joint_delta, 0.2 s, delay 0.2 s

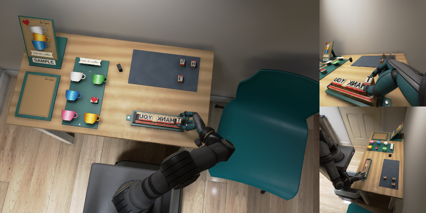R joints 49 34 -6 115 -111 -75 99, 379 -132 877, 1 83 -56, 100 -1 0, 12, tips 13 22 104, 13 55 105, 6 38 53. Torso joints 499. Base. Camera 122 -77 2068, 25 2 -97, 13 -99 1

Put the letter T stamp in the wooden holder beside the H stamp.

R497525505499513513478488t502513497i501488496m500500501 B500500500
